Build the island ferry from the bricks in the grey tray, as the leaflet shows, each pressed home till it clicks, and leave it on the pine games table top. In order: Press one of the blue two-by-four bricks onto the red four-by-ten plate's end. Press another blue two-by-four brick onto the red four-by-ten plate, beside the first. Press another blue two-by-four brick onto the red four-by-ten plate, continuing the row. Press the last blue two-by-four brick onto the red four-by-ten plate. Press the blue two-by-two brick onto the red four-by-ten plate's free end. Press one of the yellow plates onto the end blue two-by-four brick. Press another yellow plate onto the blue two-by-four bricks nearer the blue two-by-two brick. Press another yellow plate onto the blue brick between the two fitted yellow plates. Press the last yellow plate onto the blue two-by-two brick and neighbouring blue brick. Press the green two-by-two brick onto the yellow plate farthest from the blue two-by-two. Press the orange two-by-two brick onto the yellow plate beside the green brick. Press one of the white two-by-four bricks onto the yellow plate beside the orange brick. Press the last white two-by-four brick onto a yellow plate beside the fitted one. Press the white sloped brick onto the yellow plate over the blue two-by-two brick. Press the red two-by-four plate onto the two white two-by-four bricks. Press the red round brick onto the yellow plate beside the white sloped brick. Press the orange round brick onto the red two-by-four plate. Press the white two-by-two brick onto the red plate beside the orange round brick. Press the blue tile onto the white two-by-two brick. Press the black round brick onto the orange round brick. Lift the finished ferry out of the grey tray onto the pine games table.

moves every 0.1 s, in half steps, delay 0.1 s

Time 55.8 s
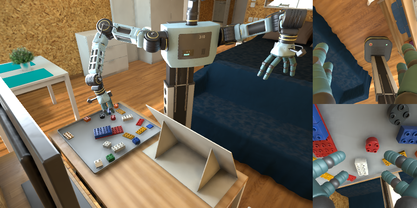C531 R429663508526596506475501597054t519465618i519535618m481535618r481465618e432553553 L631585451500600500403500477112t519566631i519434631m481434631r481566631e661543520

R479504613502508500500e527484559
R481508593500506500500e520486537
R488512567500504500500e509490512
R491512545e502492498
R495508522502502500500
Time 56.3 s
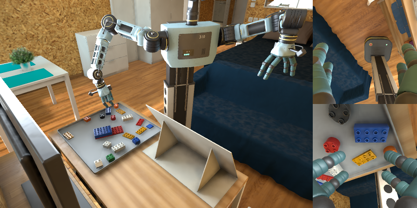C531 R425665527527596505479501598054t519465618i519535618m481535618r481465618e436550561 L631585452500600500403500477112t519566631i519434631m481434631r481566631e661543520

R499504510
hold
hold
R500512502
R500524504
